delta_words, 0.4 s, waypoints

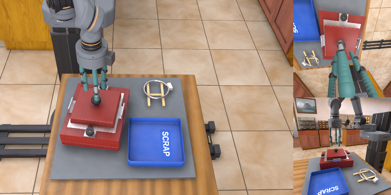R -139 854 829, -1 100 0, -74 0 -67, 55. Base. Camera 1895, 3 73 68, 100 -5 0

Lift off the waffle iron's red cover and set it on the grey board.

R left 2 down 48 away 1 ccw 1 B500500500
